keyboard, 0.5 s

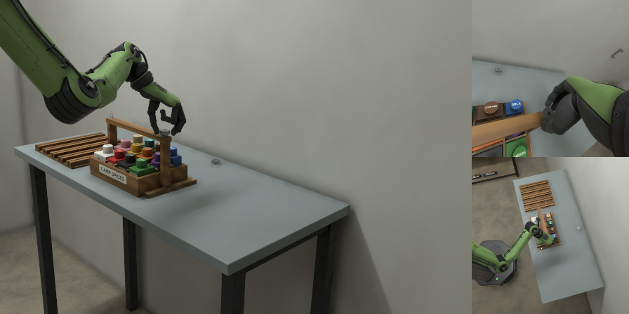R -180 373 1339, -1 100 2, 100 1 9, 30, tips 15 23 125, 24 68 125, 6 68 125, -10 41 62. Base. Camera 557, 1 32 95, 100 -4 0

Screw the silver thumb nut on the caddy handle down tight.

> a2 f1 w2 k13 q35 l10 thumb 0 1 -1 index 0 1 0 middle 0 1 1 ring 0 0 4
